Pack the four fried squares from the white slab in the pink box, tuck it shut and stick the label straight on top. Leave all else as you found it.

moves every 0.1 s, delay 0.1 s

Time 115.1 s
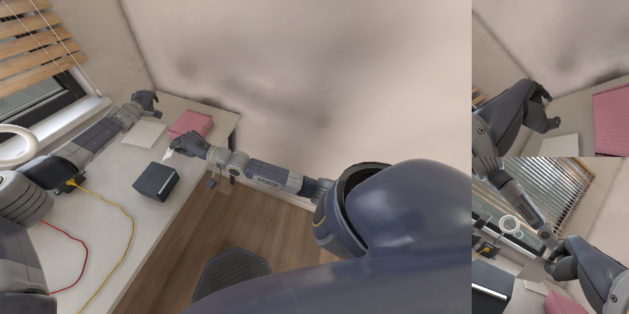C553 R442609346418549528456413521000t515544623i518554625m507545563r490543556l478541551e570616301 L408610404499582558502558418023t515480625i515427625m506456574r490460566l478461560e393570277

R501498552498501500500
R500499553497501500500
R500499553497501500500
R500499553498501500500
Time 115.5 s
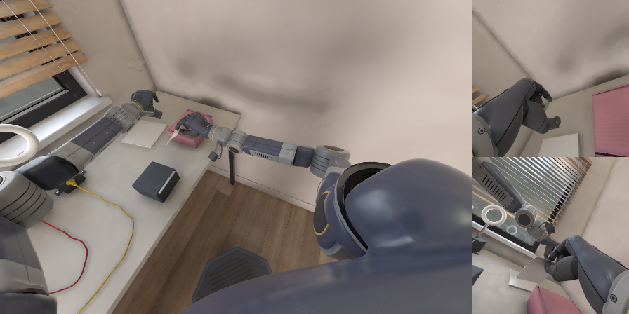C553 R442609369418551527455414525000t515544623i518554625m507545563r490543556l478541551e568599320 L408609404499582558502558418023t515480625i515427625m506456574r490460566l478461560e393570277

R500499552498501500500t502511496l500501500
R500499552498501499500e471465524
R501500550498501499500e466470520
R501502546498501500500 L503500498
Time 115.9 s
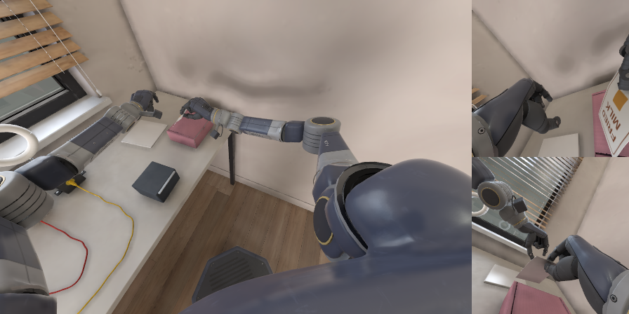C554 R442609393418552525455415529000t516544623i518554625m507545563r490543556l478542551e558583332 L408609403499582558502558418023t515480625i515427625m506456574r490460566l478461560e393570277

R501511530498501500500 L511505498500498500500
R502519513 L518509498500495500500
R506519502500501499500 L520511498500493500500
R510515497500500498500 L519511499500492501500
